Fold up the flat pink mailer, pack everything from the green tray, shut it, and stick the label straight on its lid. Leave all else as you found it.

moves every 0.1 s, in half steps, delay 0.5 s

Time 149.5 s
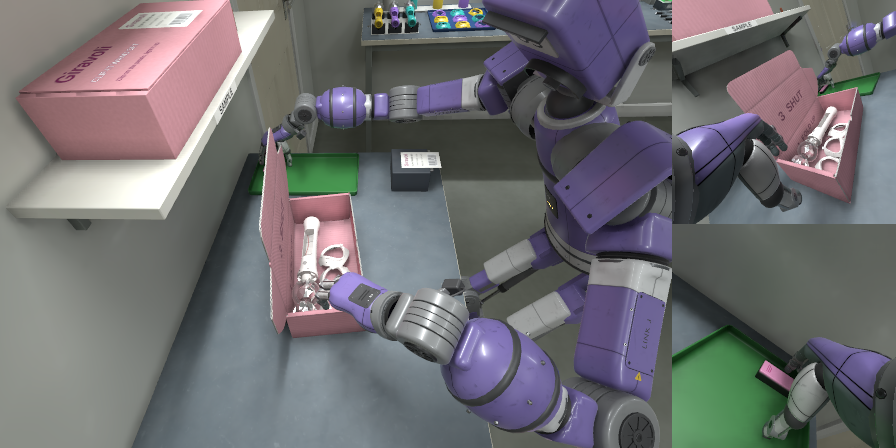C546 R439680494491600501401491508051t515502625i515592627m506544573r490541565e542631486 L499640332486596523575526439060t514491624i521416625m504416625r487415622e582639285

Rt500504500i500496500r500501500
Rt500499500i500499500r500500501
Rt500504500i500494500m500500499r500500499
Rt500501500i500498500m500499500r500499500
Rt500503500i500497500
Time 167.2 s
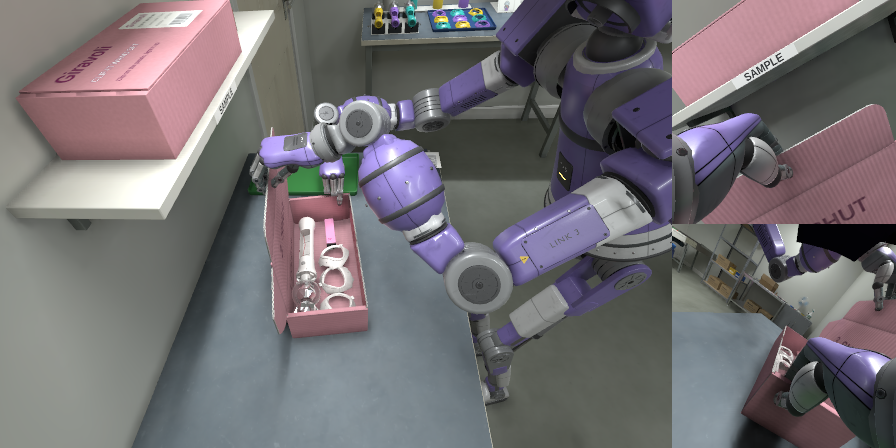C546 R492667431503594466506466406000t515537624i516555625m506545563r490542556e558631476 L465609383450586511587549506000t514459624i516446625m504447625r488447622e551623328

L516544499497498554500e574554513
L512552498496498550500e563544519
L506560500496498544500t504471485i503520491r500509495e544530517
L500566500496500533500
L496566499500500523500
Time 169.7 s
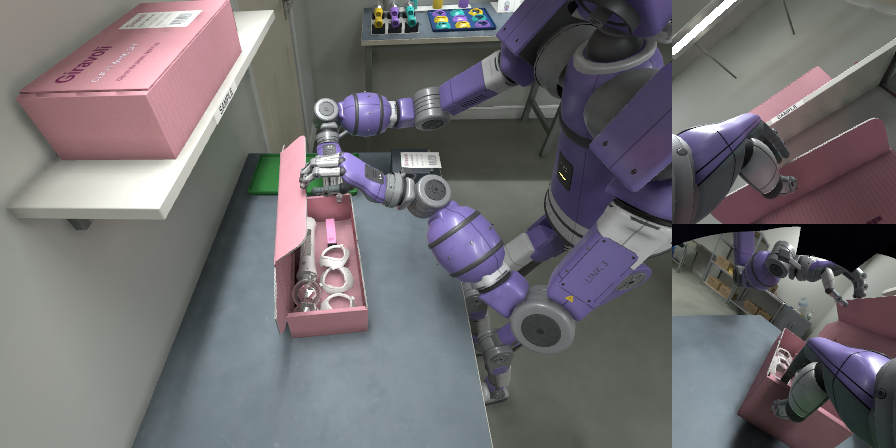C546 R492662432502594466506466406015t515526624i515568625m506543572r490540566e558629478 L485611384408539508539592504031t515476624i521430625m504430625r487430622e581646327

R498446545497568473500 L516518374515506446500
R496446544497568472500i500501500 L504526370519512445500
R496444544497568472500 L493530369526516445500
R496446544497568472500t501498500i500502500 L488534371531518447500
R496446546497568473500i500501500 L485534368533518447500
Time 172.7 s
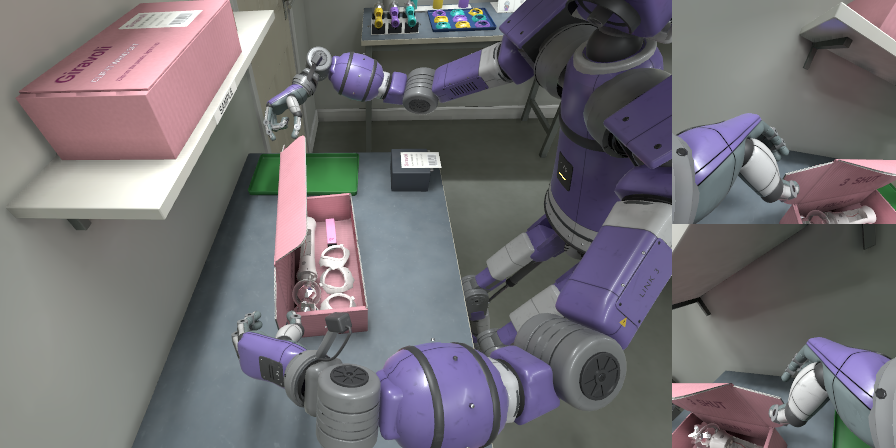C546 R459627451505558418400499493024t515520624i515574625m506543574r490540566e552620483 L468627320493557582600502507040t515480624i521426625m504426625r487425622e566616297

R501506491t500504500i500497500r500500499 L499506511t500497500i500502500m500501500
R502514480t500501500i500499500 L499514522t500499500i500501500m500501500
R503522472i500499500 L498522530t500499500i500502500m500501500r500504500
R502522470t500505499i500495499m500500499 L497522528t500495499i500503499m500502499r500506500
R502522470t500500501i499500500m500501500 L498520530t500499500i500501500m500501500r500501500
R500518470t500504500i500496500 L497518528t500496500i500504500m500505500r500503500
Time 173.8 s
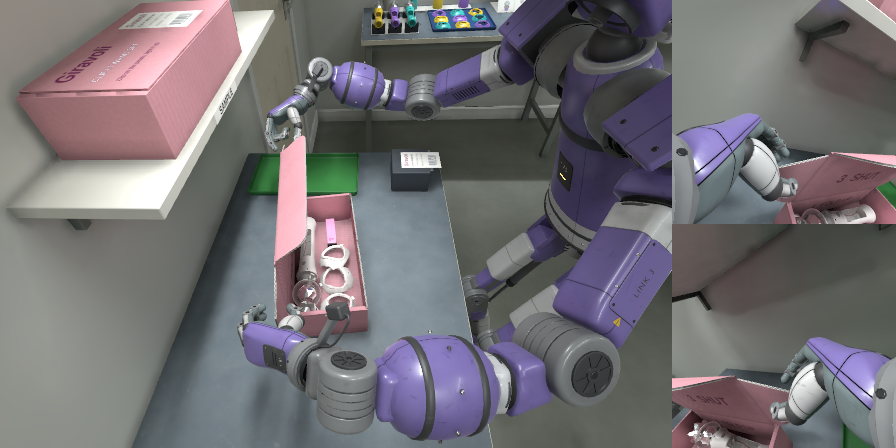C546 R459632443505558418400499493018t515524624i515571625m506544574r490540566e553624479 L467632328493557582600502507033t515476624i521429625m504428625r487431622e567620300

Rt501516495i502485495m500500497r500500497 Lr500505500
Rt501511497i502490497m500500497r500500497 Li500504500m500505500r500506500
Rt501509497i501492497m500500497 Lt500497500i500504500m500505500r500506500
Rm500500497r500500497 Lt500497500i500504500m500505500r500506500
Rt501510497i501490497m500500497r500501497 Li500504500m500505500r500506500
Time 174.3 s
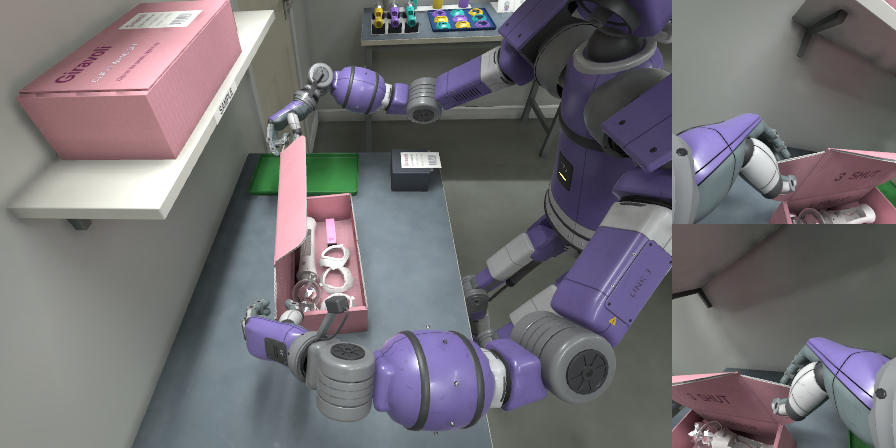C546 R460633441505558418400499493004t516534623i516561623m506544572r490540564e553625479 L467634330493557582600502507025t515473624i521433625m504433625r487434622e567621300

Rm500500497 Lt499497500i500504500m500505500r500506500
Ri502489496m500500497r500501498 Lt499497500i500504500m500505500r500505500
Rt501512496i502488496m500500497r500501498 Lt500496500i500505500m500505500
Ri502488495m500500497 Lt500496500i500505500m500505500r500501499
Rm500501498r500501499 Lt500496500i500505500
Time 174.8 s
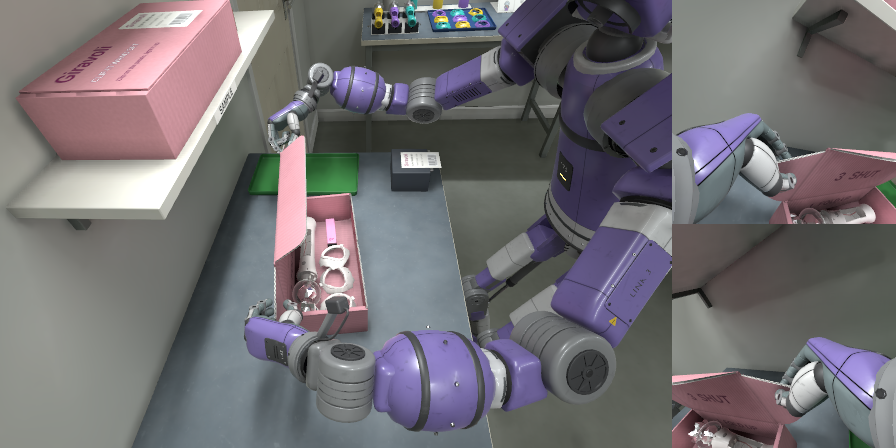C546 R460633441505558418400499493000t516541621i517555622m507544568r490540560e553625479 L467634330493557582600502507014t516469624i521439625m504441625r487443622e567621300

Rt501513495i502487495r500501499 Lt500496501i500505500m500501500
Lt500498500i500501500m500502499
Lt501491497i500504498m500504498r500501500
Lt502484493i499508496m500506497
Lt502481492i499510495m501507496r501502499
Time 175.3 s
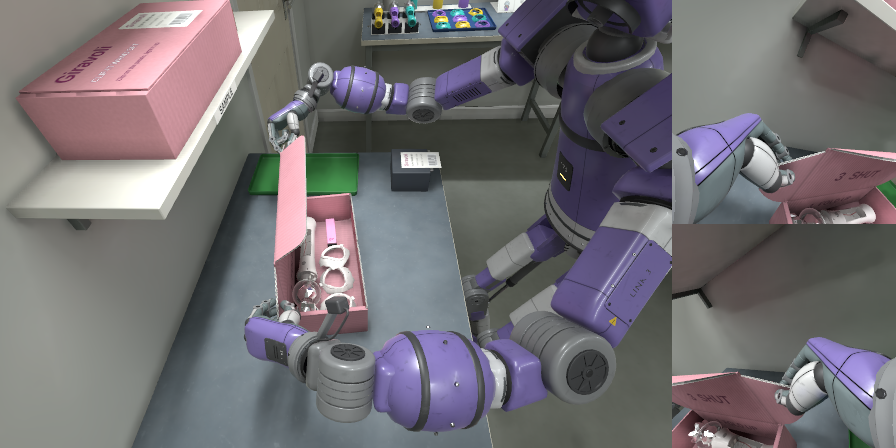C546 R460633442505558418400499493000t516541622i517554623m507544563r490542557e553625479 L467634330493557582600502507002t515464624i521446625m504448626r487448622e567621300

Lt502481492i499511495m501508496r501502499
L500500500t502482493
Li499510496
hold
R500502500500502500500
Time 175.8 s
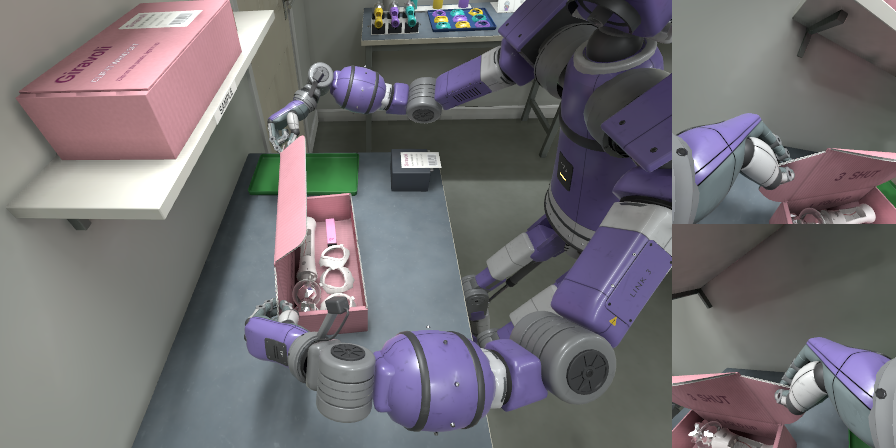C546 R460633442505558418400499493000t516541622i517554624m507545563r490543556e553625479 L467634330493557582600502507000t515462624i521449625m504449625r488449621e567621300

R514508497500516500500 L513504502502484499500
R532514493499536498500 L532510506502464499500
R547516490498546501500 L546512512500454500500
R552516484498548501500 L549512519500452500500
R547516476498548501500e580560479 L543512526502452499500
R542516469497548499500e568562451 L537512534503452501500
R540514463498548501500e556562430 L534512539503452501500
R537514460498550501500 L531512542503450501500
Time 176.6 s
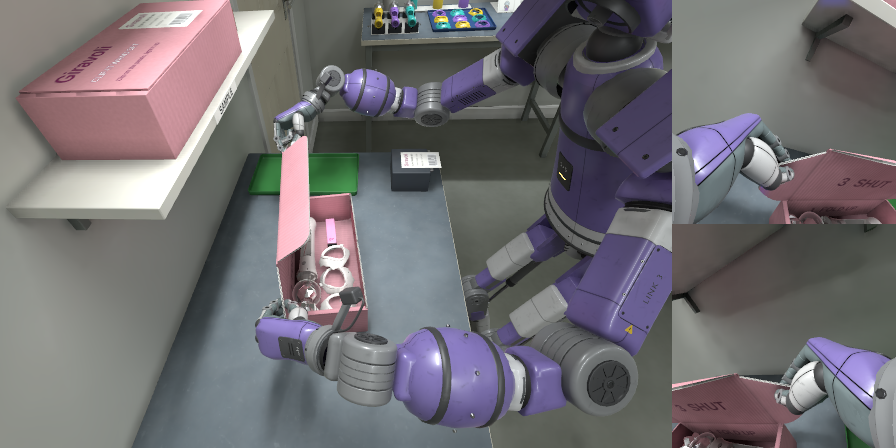C546 R464634442487557419401498514000t516542622i517554624m507545563r490543556e564632482 L472634330477557579596502527000t515462624i520449625m504449625r488448621e579626296

R532514457496550501500 L527512542504450501500
R528516457496548501500e537536405 L523514543504452501500
R525518456496548501500e531522424 L522516545503452501500
R523520456497548503500t500515494e527516432 L523520549503452503500
R526528464496540508500e534514450 L526528544502462506500e525528585
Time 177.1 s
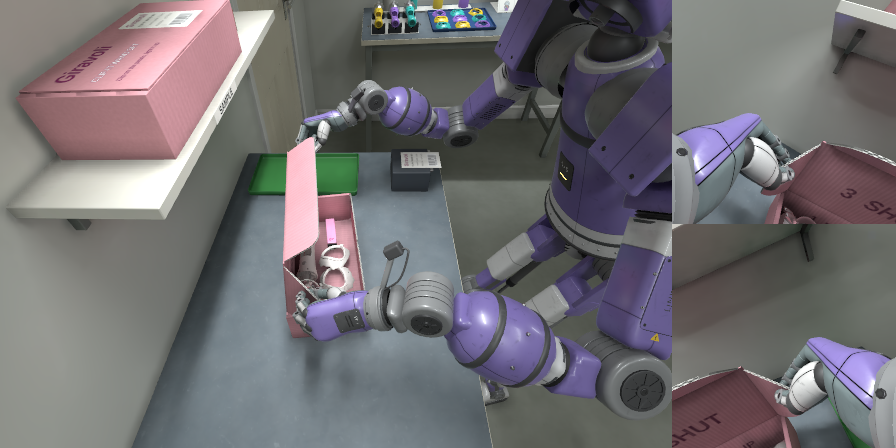C546 R474635437453556432416497555000t516541622i517554623m507545563r490543556e582647470 L481635337445556562576504565000t516462624i520448625m504449625r488450620e593640304

R531536473497526510500e545510478 L531538534503476509500t499482493e539514535
R533546487498510511500e552504522 L532548521502492512500e558508502
R533552497499498515500e557500550 L534554512500504513500e572504488
R530560507499490515500e564496552 L533562504496510514500e576500481
R526560508501488515500e563494538 L528562501496514514500
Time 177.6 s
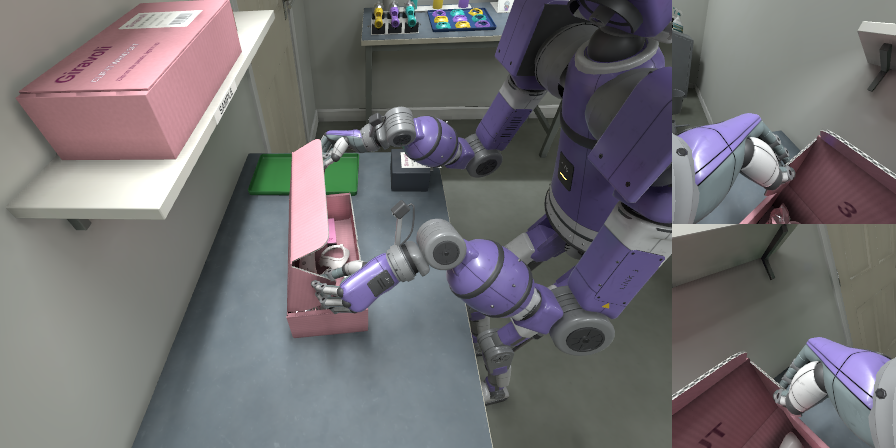C546 R481638428427551455446496584000t517540623i517554623m507545563r490543556e591654451 L487638345421551534542504591000t517462624i521446626m504449626r488450620e598653332

R515542506501490510500 L515546501498512507500
R504522501 L505524502t498482493
hold
L498508505
hold
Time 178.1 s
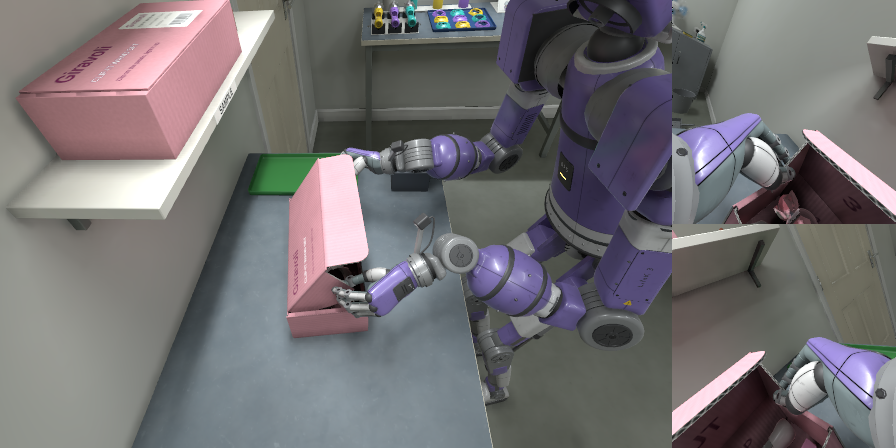C546 R490650428420541456448490585000t517540623i517554623m507545563r490543556e606654459 L495649346414540533540511591000t517462624i521445626m504449626r488450620e615653330

Rt498517494
Rt499514495i502489496
Rt500506498i501495498
Rt501500500i500499500
Rt500499500i500501500
Rt500499500i500501500
Rt500498500i500502500
hold
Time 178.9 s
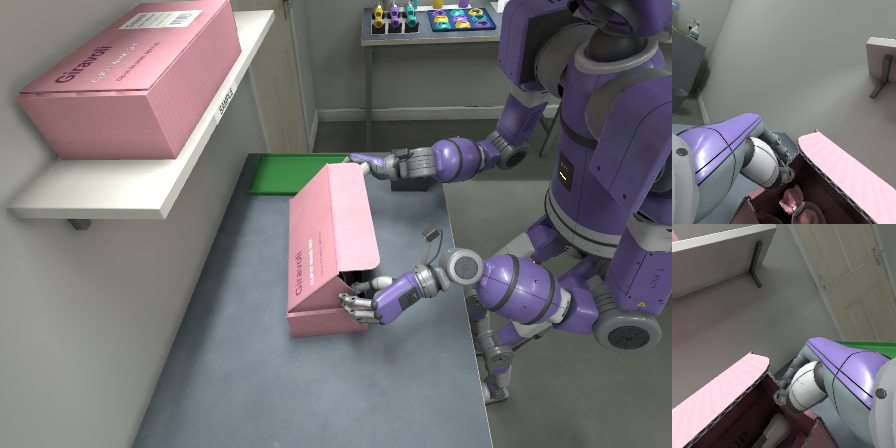C546 R491652429420539454446488584000t517539623i517554624m507545563r490543556e609654460 L496651346414538534541512590000t516462624i521445626m504449626r488450620e617653330

hold
R500500500t500500499 Lt497482493m500507497
R509500501t500498499i500502499
R520498502t500500499i500500499
R535498503t499494501i499505500m500499503r500499503
R549496507t498494501i498506501r500499505
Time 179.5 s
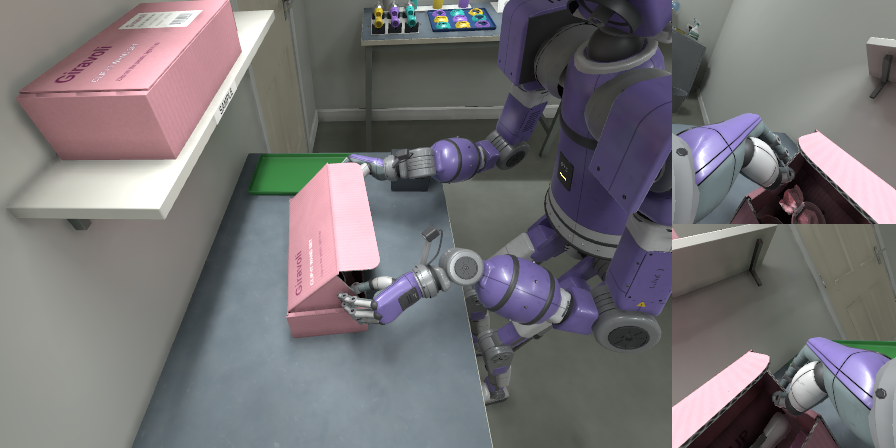C546 R491653428421540454446488583000t518536624i516557624m507545563r490543556e608654461 L496651346414538534541512590000t516462624i521445626m504449626r488450620e617653330

R552492516505496496500t498491501i498511501m500499507r500499506
R544482525511490490500t498495501i499506501m500499504r500499506e521478569
R517470538525480479500t499492501i500506501m500500502r500499505e467462619 Li499514494
R491458549536468469500t499496500i501500500m500500502r500499504
R475450544542460467500t500493500i501504500
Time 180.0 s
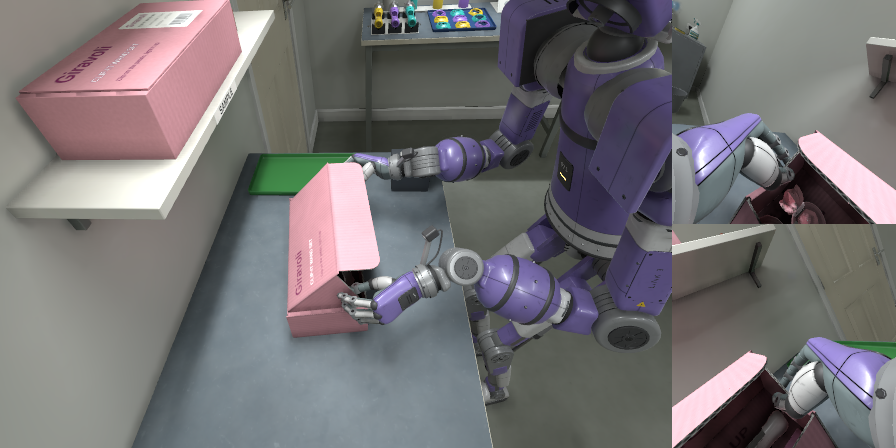C546 R496652429421540454446488583005t517534623i516562624m507545564r490542557e615653461 L496651346414538535542512590000t515462624i521446626m503449626r488450620e617653330

R473450532542458469500t500499500i500499500m499500505
R474454517537460473500t500494500i500505500
R477454506534462476500t500498500i500501500
R479458494530462481500t500493500i500507500
R480458486525462485500t500499500i500501500
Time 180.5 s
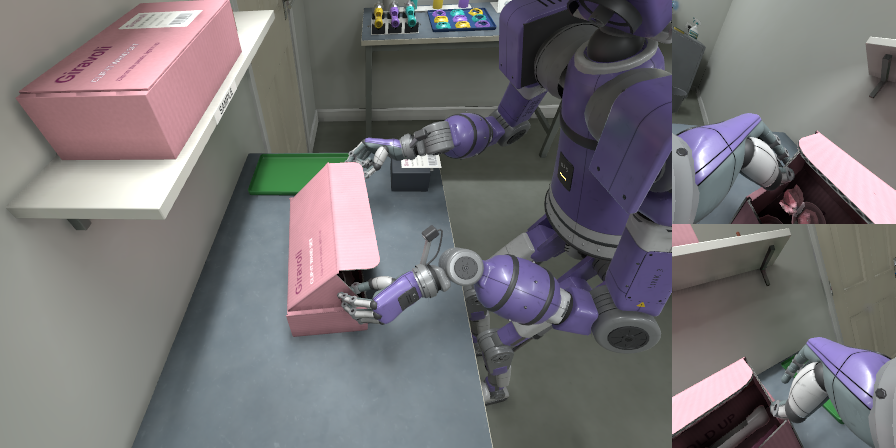C546 R502645438437561451430484570018t515524624i515571625m507544570r490540565e605640490 L496651346414538535542512590000t515462624i520446626m503449626r488450620e617653330

R482460479523462486500t500494500i499506500
R483462476523462486500t500499500i500501500
R483464474523462486500t500493500i500507500
R484468472521464487500t500499500i500501500
R485474467521468487500t500494500i500506500
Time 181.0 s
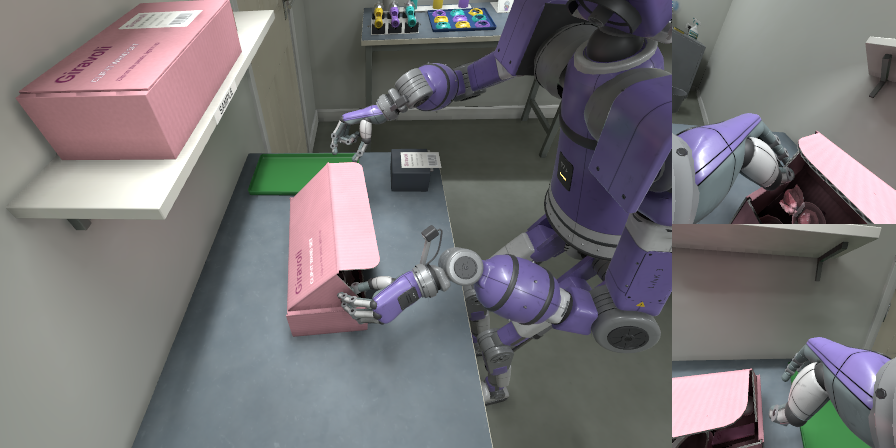C546 R497635440469586459408484535027t515518624i515576625m506544574r490540566e582621505 L496651346414539535542512590000t515462624i520446626m503449626r488450620e617653330

R486478460521470487500t500499500i500501500 Lt497482493
R490484451519474487500t500493500i500506500
R491492442517476488500t500499500i500501500
R492502433515480489500t500494500i500506500
R494510428514484487500t500498500i500502500
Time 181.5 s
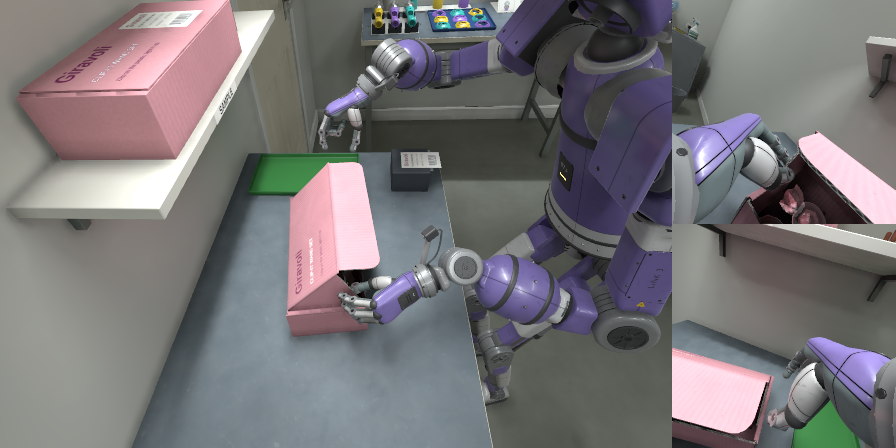C546 R494625434492595471400492500035t515513624i515581625m506544574r490540566e564614500 L496651346414539535542512590000t515462624i520446626m503449626r488450620e617653330

R493512424513486487500t500493500i500507500
R494512422513486487500t500498500i500502500
R495514424513488487500t500493500i500506500
R495516424514488487500t500497500i500503500
R496516425515486489500t500492500i500507500
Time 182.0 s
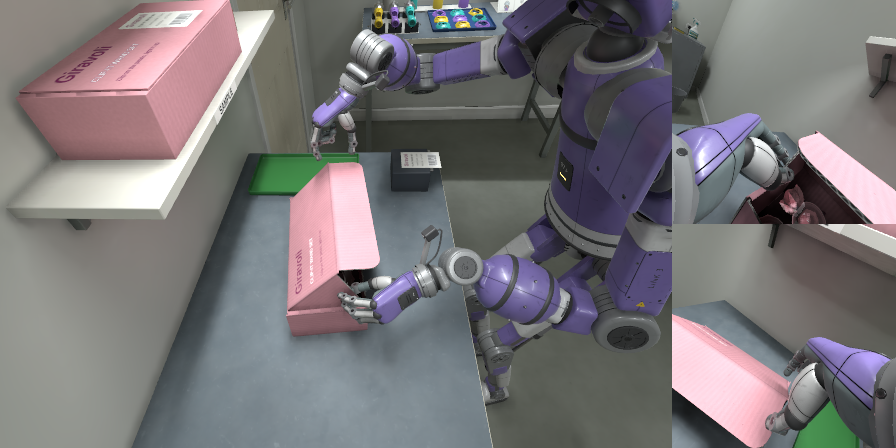C546 R492623420509599486402505479043t515507625i515587625m506544574r490540566e547611485 L496651346415539535542512590000t515462624i520446625m503449626r488450620e617653330

R497514423513486489500t500495500
R500518426511488490500t500493500i500507500
R503522434510488492500t500498500i500502500
R508526455504492501500t500499500i500502500 Lt496482492m501507496
R509522482499496509500i500497500
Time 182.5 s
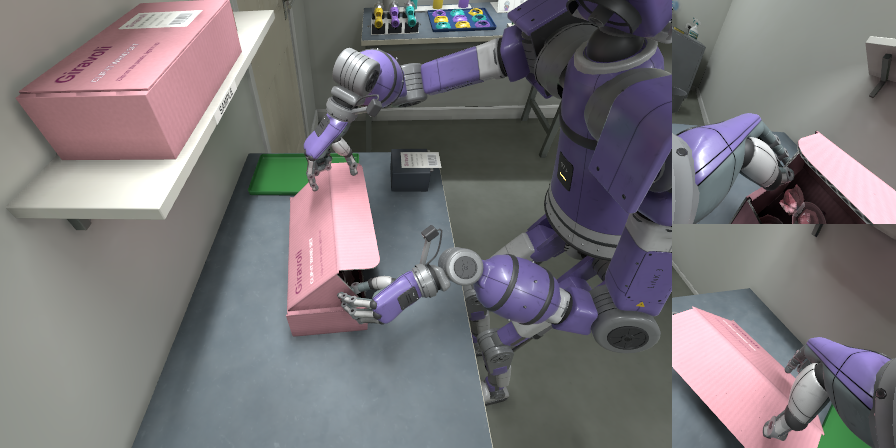C546 R491627400522598501407521469054t515500625i515594626m506544574r490540566e536608464 L496651346415539535542512590000t515462624i520446625m503449626r488450620e617653330

R511522501494500513500t500501500i500497501e511518526
R510520505493500515500t500506502i500492502m500500499r500500499
R510522505488500525500t500502500i500497500m500500501r500500501
R506522504483500537500t500503499i500499499r500500501
R504516505487500530500t501500499i500505498r500500501 L499504504500502500500
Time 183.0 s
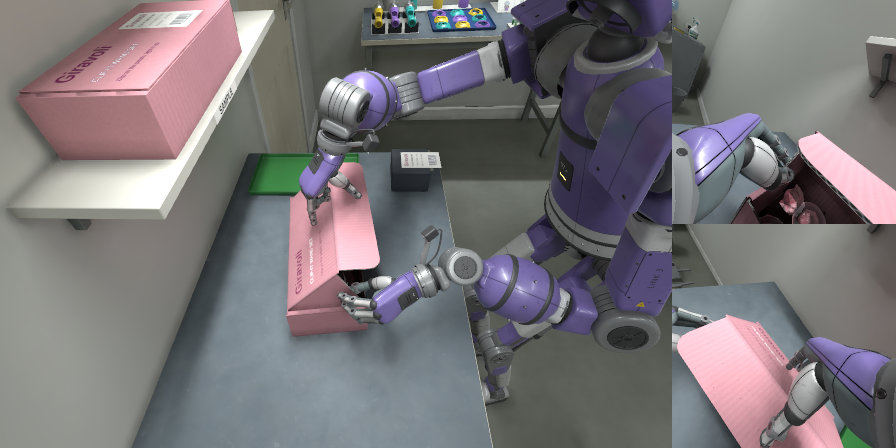C546 R492632385526596511412528462063t515494625i515601625m506544574r490540566e533608452 L496652346415539535542512590000t514463624i520446625m503449626r488450620e617653330

R503508503494500513500i500507499
Rt501502500 L499504503
Rt500506501i500490501m500500499r500500499
Rt501515502i501479502m501500497r500500497
Rt501521502i501475501
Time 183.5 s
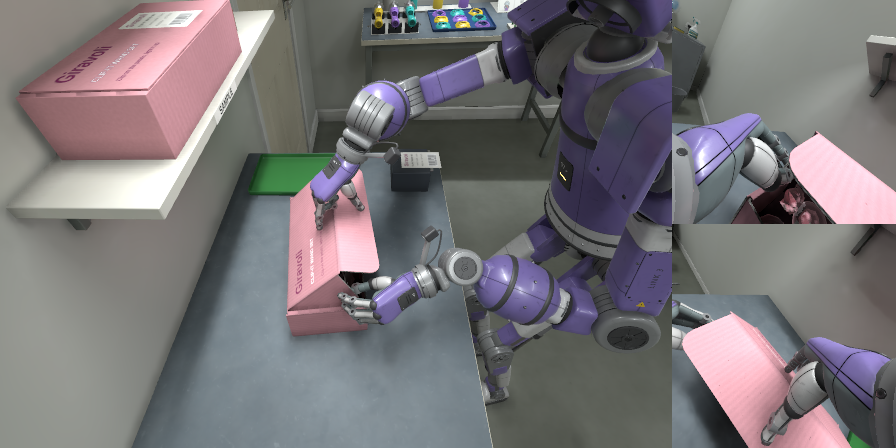C546 R494638385504600502408504460058t514497625i515595626m506544575r490540567e539615462 L496652346415539535542512590000t514463624i519446625m503450625r488450620e617653330

Rt501517502i501485500m500500497r500500497
Rt500507500i500493500m500500497r500500497
Rt500497499i501501499m500500497r500500497
Rm500500497 Lt497483494i500512496m501506497
Rt500499500i501498500r500501498 Lt499492498i500505499m501503499
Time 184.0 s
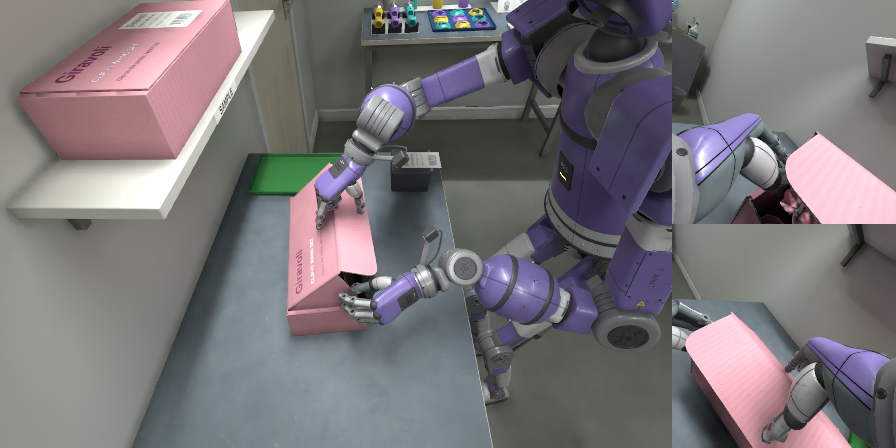C546 R494638386501600500408501460051t515501625i515590627m506544573r490540565e539615462 L496652346414538535542512590000t514463624i519446625m503450625r488450620e618653330

Rt500503500i500495500m500500498 Lt500501500i500500499m500499500
Rt500502500i500496500m500500498r500501498 Li500499500r500499500
Rt500500499i500498500 Lt500501500i500498500m500498500r500498500
Ri500499500m500499500r499500500 Li500499500
Rt499499500i500501500m500500502r500500502
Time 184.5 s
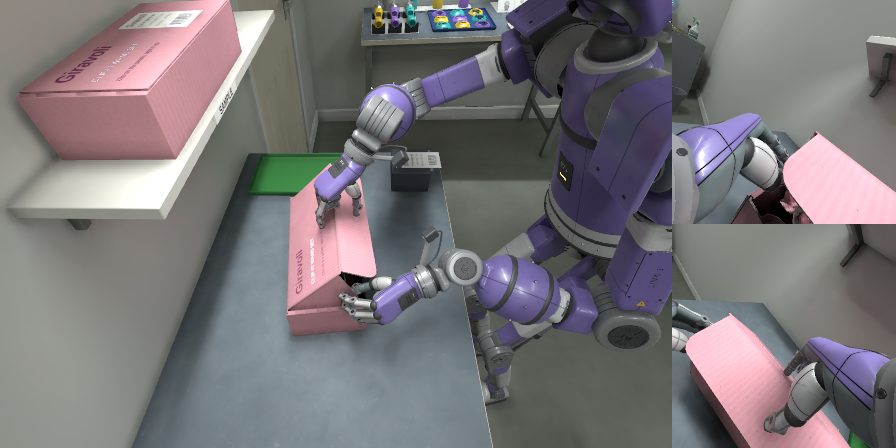C546 R494638385501600500408501460045t515506625i515587626m506544568r490540561e539615462 L496652346414538535542512590000t513463624i519446626m503450625r488450620e618653330

Rt499499500 Lt500503499i500497499m499496499r500496500
Rt499500500i500499500m500500503r500499502
Rr500499502 Lt500501500m500498500
Rm500500502r500499502 Lt500499500i500498500m500498500r500498500
Rm500500502r500500502 Lt501501500i501496500m500493500r500493501
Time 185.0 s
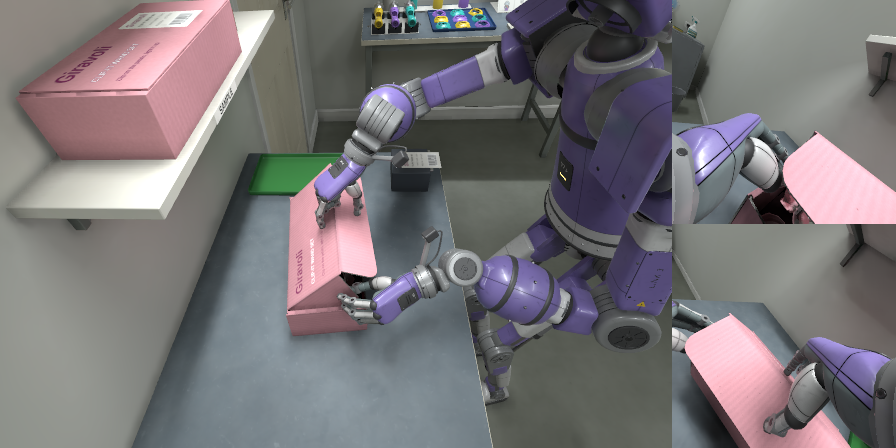C546 R494638385501600500408501460045t516505625i515587626m506544567r490541559e539615462 L496652346415539535543512590005t513465624i519444626m503448626r488448620e618653330

Lt501502500m501493500
Rr500500501 Lm500495501r499494501
Rm500500501 Lt501502501i501498501m501497501r499496500
Rr500500501 L506500500t501502501m501498500
L517498501r500498500
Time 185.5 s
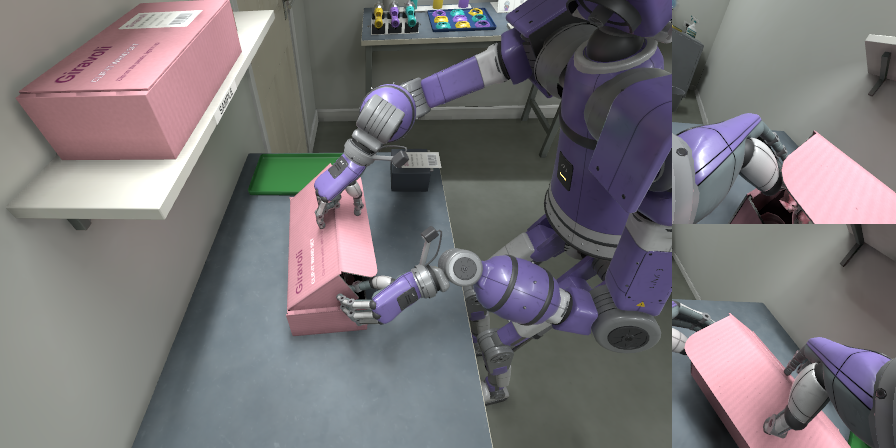C546 R494638385501600500408501460046t515504625i515587626m506544570r490540562e539615462 L496652346415539536543512590010t513467624i519440625m503444625r488444620e617653330

L532498500t500503500i500498500m500497500r500497500
L542498500t500500499i500500499m500499500r500499500
L551496502t500504500i500496500m500496500r500496500
L555496500500502500500t500501500i500499500m500499500r500499500
L536494481494516487500t500505500i500495500m500495500r500495500e522472423
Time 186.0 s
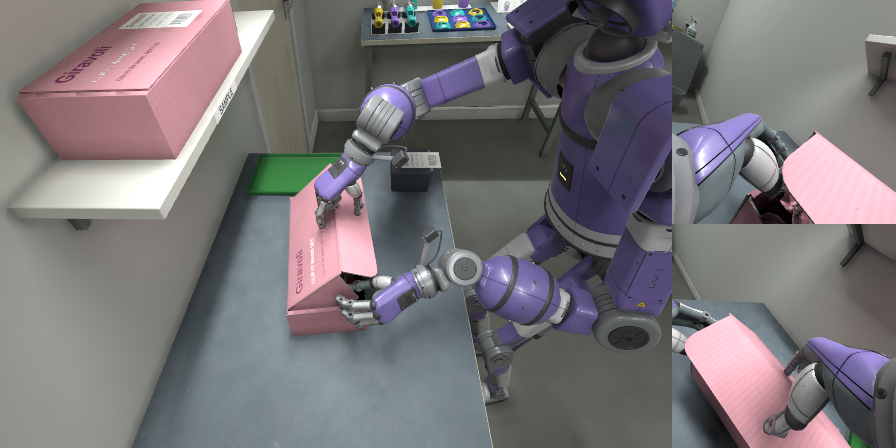C546 R494638385501600500408501460046t515504625i515587626m506543572r490540564e539615462 L497652346415539536543512590019t515470624i521436626m504436625r487436621e619653330

L503490459482534472500t500501500i500499500m500499500r500499500e465442335
Rt500499500i500499500 L479488446474546462500t500506500i500494500m500494500r500494500
L475490445473550458500t500501500i500499500m500499500r500499500
L467494458474552460500t500506500i500494500m500494500r500494500
Rt500501500 L456500471478554465500t500501500i500499500m501500500r501500500
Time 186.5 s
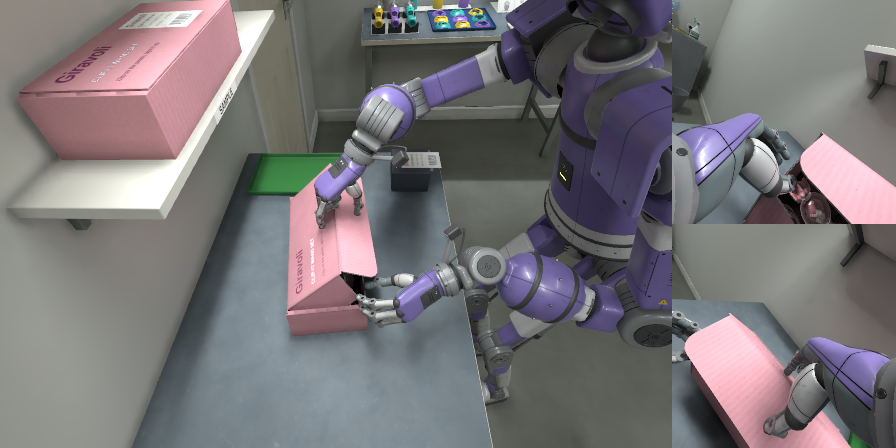C546 R494638385501600500408501460046t515504625i515587626m506544572r490541564e539615462 L509652346416540537544511589025t515473624i521433626m504433625r487433621e630650324

L440508486485556474500t500506500i500494500m500494500r500494500
L428512499490558478500t500501500i500499500m500499500r500499500
L424514511492556482500t500506500i500494500m500494500r500494500
L429516522493548485500t500501500i500499500m500500499r500500501
L450522532495534491500t500506500i500494500m500495500r500494500
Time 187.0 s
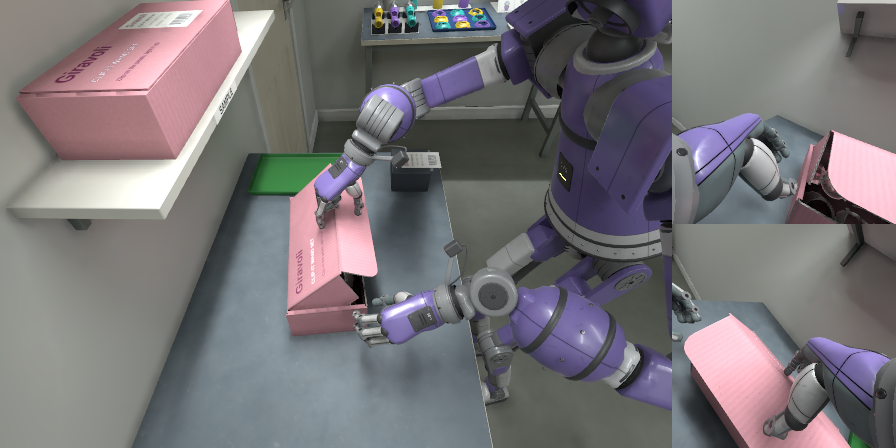C546 R494638385501600500408501460047t515503625i515587626m506544572r490541564e539615462 L505651335454572552580508560035t515478624i521428625m504427625r487427621e608621283

L473528539499518496500t501506500i500494500m500494500r500494500
L491530530
L497528516
R499508503495500510500i500501500m500500501 L499518503t500502500
R499514504488500525500r500500501 L501510502
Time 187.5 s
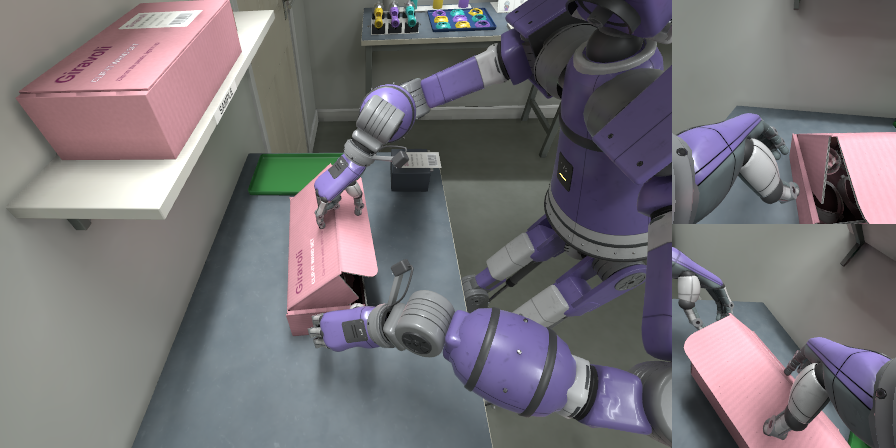C546 R494638385501600500408501460047t515503624i515587626m506544572r490541564e539615462 L489655337493581558598496517045t514483624i521423625m504423625r488423622e584614284

R500520506484500535500i500502500m500500502r500500502
R498518507485500537500i500501500
R498518505484500535500 Lt498501500
R496518506484500535500t499508500i501494500m500500499r500500499
R496518508484500535500t499510500i501492500m500500497r500500497 Lt497501500
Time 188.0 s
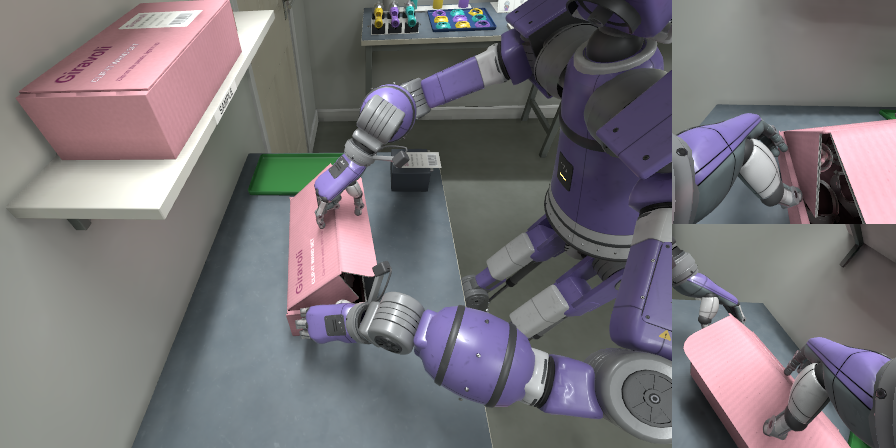C546 R494639385497600498408496460048t515503624i515587626m506543573r490541564e541618465 L487660341496581558599496513056t516489624i521418625m504417625r488417622e582617287

R496518508484500535500t499509501e548530530
R500524506486500534500i500497500m500500497r500500497e551532525 Li499499500
R504530507488500532500m500500497r500500498e555536519 Lt497501500
R511538507488500527500t499505500r500501498e556538515 Lt497501500
R513538506490500520500 Li500499500
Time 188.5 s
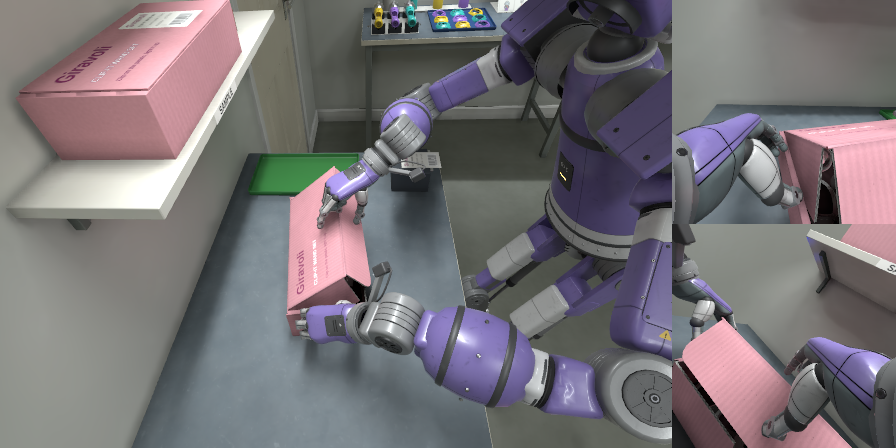C546 R493642386467593485414464463047t517503624i515586626m506543574r490541566e552627474 L487660342496581558599496513056t516489624i521418625m504417625r488417622e582617287

R514538504496500508500
R515534501504500492500
R508524499507500489500 Lt496502500
R504512499504500492500t499508499i500494499m500500501
Rt499508499
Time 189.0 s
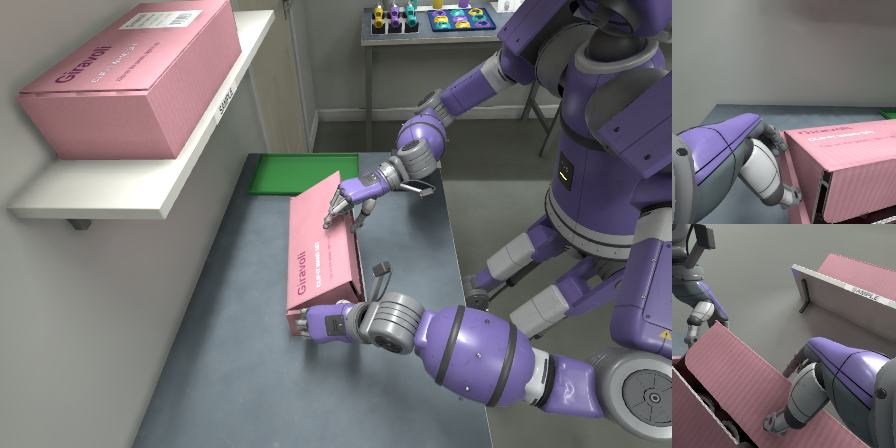C546 R495648387445580475427440468040t517507625i516581626m506544569r490541561e565635478 L487660342496581558599496513057t516489624i521417625m504417625r488417622e582617287

Ri500493499
R498504501t500505500i501492500 Li500498500
R502504506502500495500t500502500i500497500 Lt498501501
R507504515504500488500t500499500i501500500m500501500
R513504521507500483500i500501500m500500499
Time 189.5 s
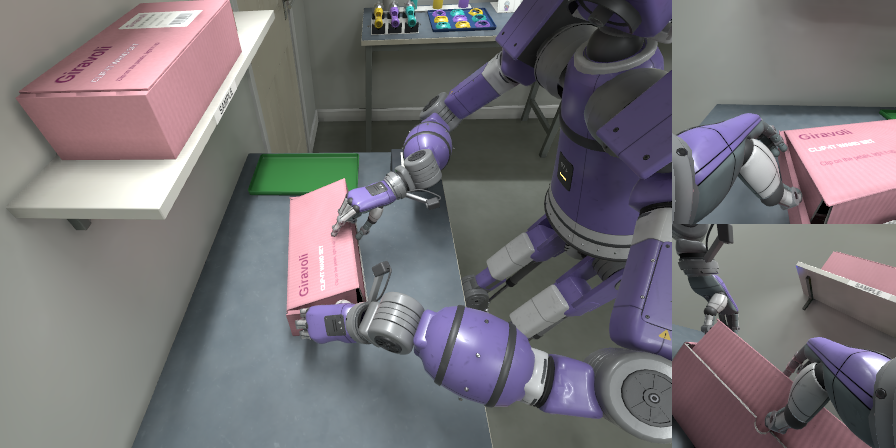C546 R498653388448582477425443467035t516512624i515581625m506544568r490542561e566636478 L487660342496581558599495513057t515490624i521418625m504417625r488417622e582617287

R516504522509500482500t500496500i500499500 Li500501500
R514506516510500480500t500496500i500497500 L503496497t498500499
R510512509509500478500i500495500 L506478485499500503500t498504499m500501500r500501500
R506514504509500478500i500494500 L514462468491496510500t501499499i500503500m500502500r500502500
R504514501510500480500i500492500 L528458452481492517500t502499500i500502500m500501500r500504500
R504514501507502485500i499491500 L537464447476490523500t502492500i500504500m500502500r500503500
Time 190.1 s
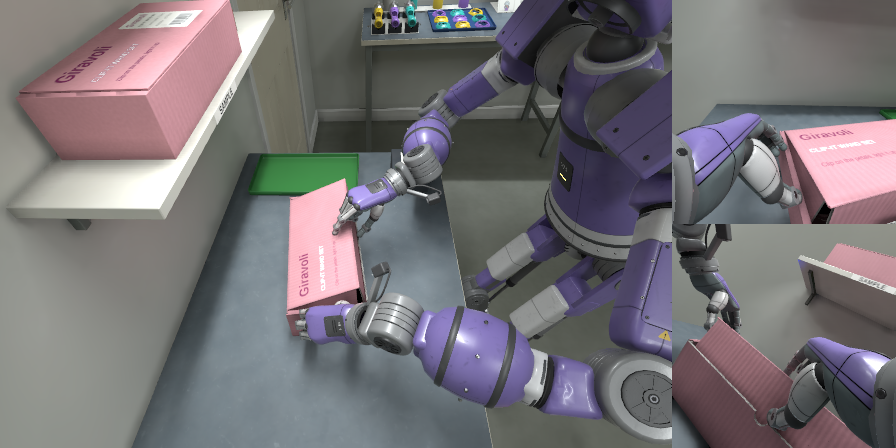C546 R500654390455587479420450466037t516514624i516588625m506544568r490542561e564633481 L487660341496581558599495513058t515490625i521416625m504417625r488417622e582617287

R504514501506502487500i499491500 L540468444475490525500t501497500m500503500r500503500
R503516501504500488500i500491500 L539474447474490524500t500495500i500504500m500504500r500502500
R503514501505500490500i500492500 L536476450474490522500t500497500m500502500r500503500
R503514501505500490500i501492500e490492497 L532474451474490522500t500501500i500501500r500501500
R502512499e490494497 L530472452472490522500t500499500i500501500m500501500r500503500
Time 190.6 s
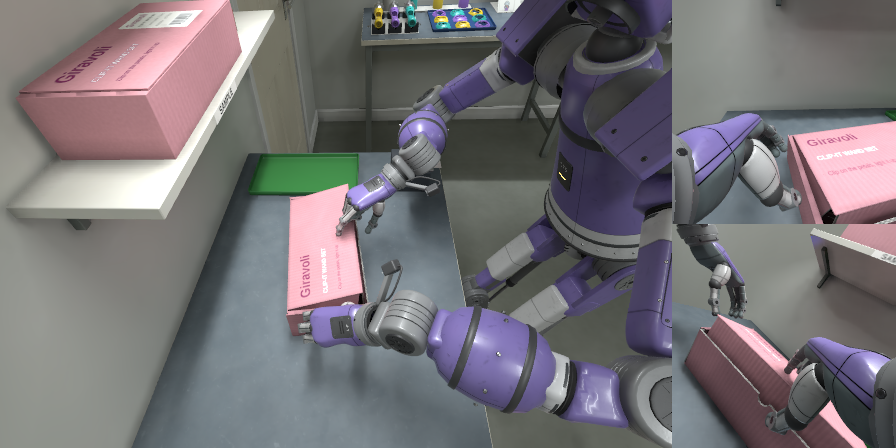C546 R502656392470594486413467462041t516510624i516589625m506544568r490542561e560631479 L490653334488586550599504517056t514490624i521419625m504418625r488419622e590611280

R500512500502500495500 L528472452471488520500t500493499i500504499m500503499r500502500
R500512500502500495500i501496501 L529474454471488520500t500497500i500502500m500503500
R500508500 L519478468480492515500t500495500i500503500m500502500
L508492487t500501500i500499500m500500501
Ri501498500 L501498496m500501500
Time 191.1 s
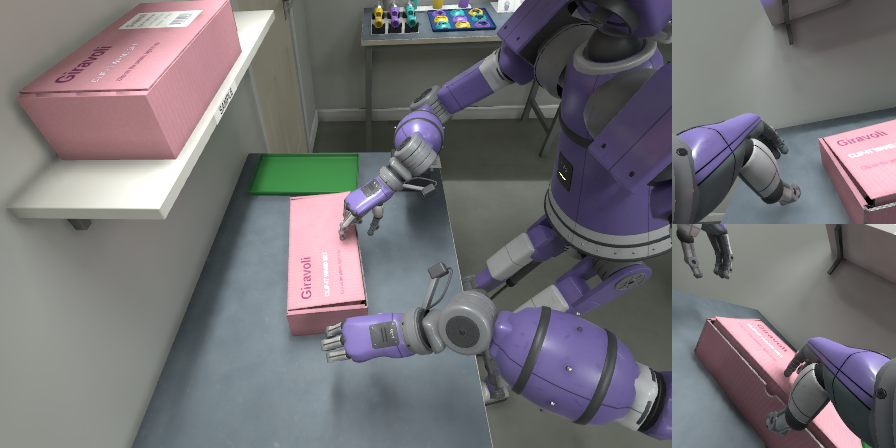C546 R503660392479597490411476461038t516510624i515583625m506544568r490542561e558630478 L499646319465590527593530522048t515485624i521423625m504422625r488422622e605601274

Ri501499500 Li500499500
hold
Ri501500500
Ri500501499
hold
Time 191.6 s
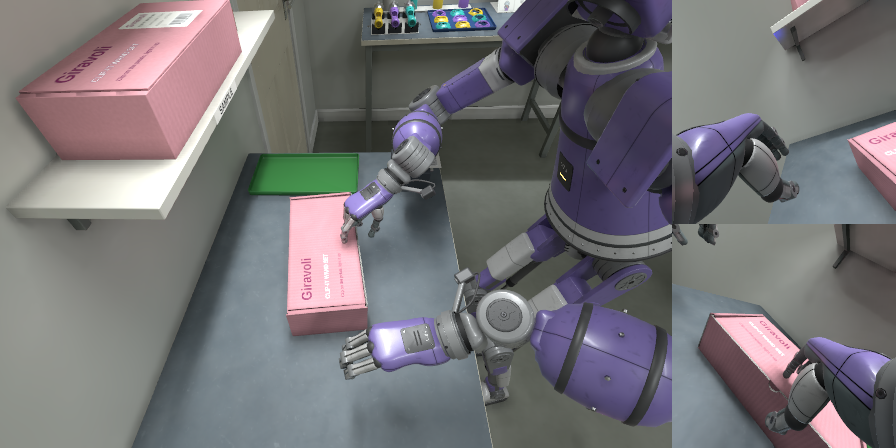C546 R504661392481598491410479461037t516510624i515581626m506544568r490542561e558630478 L503641311453588509587545521041t515480624i521425625m504424625r488424622e610595272

Ri500501500
Ri500501500 L500502500
Ri500502500
hold
L500502500
hold
R498496501m500500501r500500501e505502496 L500496500
R497478499m500500504r500499503e525508485 L497480499499500503500e508504506
R496458499499500503500m500500505r500499504e543504473 L497458499e517508513
R497444499e552494466 L499444498499500503500e524512519
R498442501501500502500m500500503e551486464 L500440500501500502500e523514524
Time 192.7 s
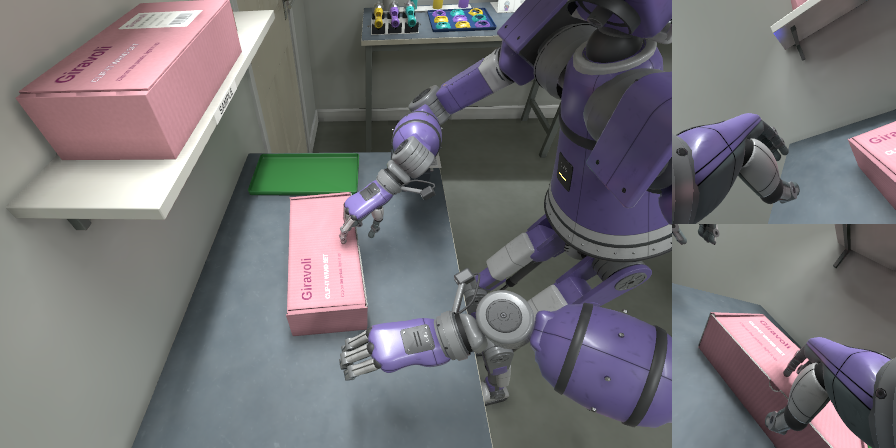C546 R504662392481598491410479461039t516510624i515584625m506544568r490542561e558630478 L503641311453588509587545521042t515482624i521425625m504425625r488424622e610595272

R500454500t499499500r500500501e547482465 L500454500e519520530
R502470499e548480467 L500470500e516524535
R506494500501500497500e548488469 L503494501501500496500e513530538
R506510500501500496500e537502477 L503510501e508530529
Le502518512
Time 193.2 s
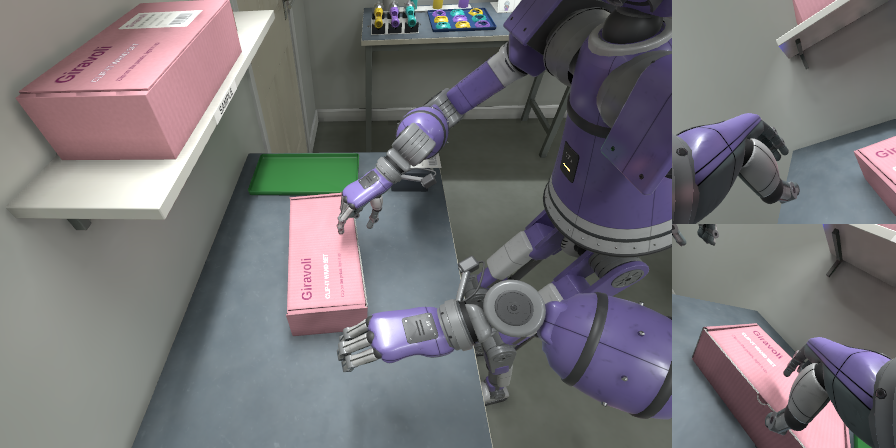C546 R503650392480597491411478461039t516510624i515584625m506544573r490541565e567629471 L503630310451587509586547521042t515482624i521425625m504425625r488424622e614597275

hold
hold
hold
R496502531499504504500t500502500i500499500 L496500520496506495500
R490504563498508511500t500503500i500496500 L491504543495510491500
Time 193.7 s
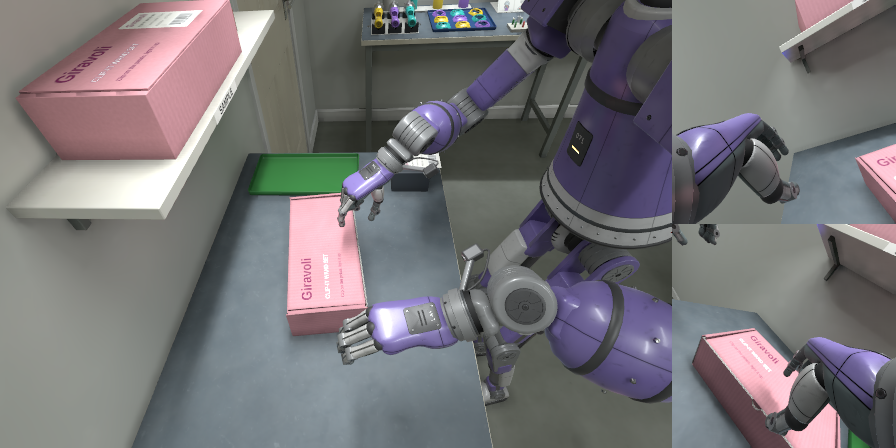C546 R504648392482598491410480461040t515509624i515584625m506544574r490541566e577627465 L503628311453588509587544521042t515482624i521425625m504425625r488424622e617603282

R485494592494512521500 L490504556494514489500
R483482605492514526500t500509500i500491500m500500498r500500498 L490504556494514489500
R484472613489516531500t500504500i500497500m500500501r500500501 L491504554494514489500
R485472611489514531500t500503500i500496500m500499500r500499500 L490506552495514491500
R493472615491516530500t501509499i501490499m500500499r500500499 L490506552495514491500
